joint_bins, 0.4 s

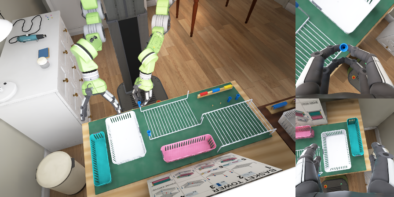R joints 7 -18 85 51 33 -104 123, 613 -264 255, 52 -6 -85, -12 -99 0, 126, tips 18 -74 147, 18 74 147, -18 74 147, -18 -74 147. L joints -30 -20 65 54 35 -91 96, 492 -77 86, 27 -31 -91, -76 -65 -1, 6, tips 19 8 145, 18 -13 145, -18 -5 145, -18 4 145. Torso joints 707. Base. Camera 1053 -143 870, -58 11 -80, 28 96 -8

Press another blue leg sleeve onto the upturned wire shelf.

128 127 128 129 128 128 128 255 128 128 128 128 128 128 128 128 128 128 128 128 127 127 129 129 127 128 129 22 129 146 137 128 103 141 128 105 142 128 151 142 129 128 128 128
